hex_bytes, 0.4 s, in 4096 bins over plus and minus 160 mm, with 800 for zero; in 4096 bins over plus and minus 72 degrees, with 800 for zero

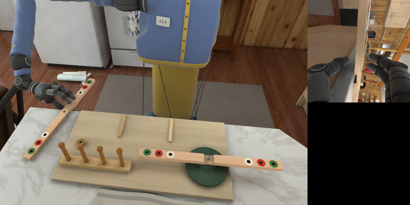R -384 755 714, 90 16 -41, 16 -99 -4, 54, tips 0 -39 176, 15 37 178, -15 38 178. Base. Camera 764, 0 72 69, 100 0 0

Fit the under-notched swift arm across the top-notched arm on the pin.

7FD8137FD9C27E77D2A4F800800800800800800800800800800800800
